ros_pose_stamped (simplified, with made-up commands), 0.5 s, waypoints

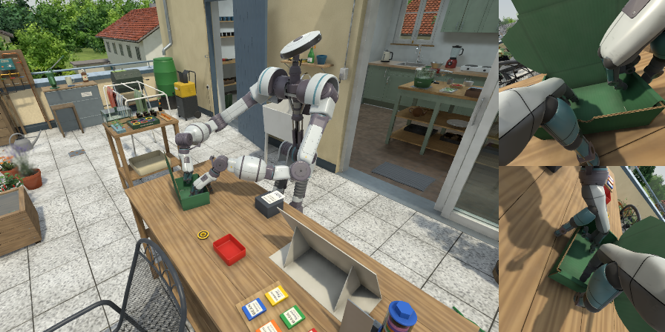R 695 -305 63, 7 -30 -95, 45 86 -24, 13, tips 21 34 153, 23 82 155, 9 54 93. L 697 -161 17, -7 -29 -95, -99 13 3, 85, tips 21 13 152, 22 -131 152, 9 -55 93. Base. Camera 1408 970 934, -62 -62 -49, -70 72 -2
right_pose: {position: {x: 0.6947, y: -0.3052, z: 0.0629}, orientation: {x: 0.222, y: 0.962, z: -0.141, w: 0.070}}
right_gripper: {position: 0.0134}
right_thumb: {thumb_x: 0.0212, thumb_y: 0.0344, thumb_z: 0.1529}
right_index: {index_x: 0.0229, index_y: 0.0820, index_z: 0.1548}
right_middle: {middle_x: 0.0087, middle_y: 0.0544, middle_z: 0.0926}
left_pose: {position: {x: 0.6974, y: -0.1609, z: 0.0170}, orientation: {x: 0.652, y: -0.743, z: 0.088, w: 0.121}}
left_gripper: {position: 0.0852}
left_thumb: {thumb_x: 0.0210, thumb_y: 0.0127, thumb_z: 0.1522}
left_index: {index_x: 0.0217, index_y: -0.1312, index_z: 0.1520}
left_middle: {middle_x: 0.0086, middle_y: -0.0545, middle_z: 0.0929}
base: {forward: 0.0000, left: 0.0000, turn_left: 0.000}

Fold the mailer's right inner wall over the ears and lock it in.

right_pose: {position: {x: 0.6990, y: -0.3095, z: 0.0607}, orientation: {x: 0.213, y: 0.964, z: -0.141, w: 0.071}}
right_gripper: {position: 0.0076}
right_thumb: {thumb_x: 0.0213, thumb_y: 0.0400, thumb_z: 0.1530}
right_index: {index_x: 0.0228, index_y: 0.0811, index_z: 0.1549}
right_middle: {middle_x: 0.0087, middle_y: 0.0543, middle_z: 0.0927}
left_pose: {position: {x: 0.6917, y: -0.1621, z: -0.0019}, orientation: {x: 0.651, y: -0.744, z: 0.054, w: 0.145}}
left_gripper: {position: 0.0701}
left_thumb: {thumb_x: 0.0208, thumb_y: 0.0126, thumb_z: 0.1522}
left_index: {index_x: 0.0224, index_y: -0.1205, index_z: 0.1549}
left_middle: {middle_x: 0.0086, middle_y: -0.0545, middle_z: 0.0930}
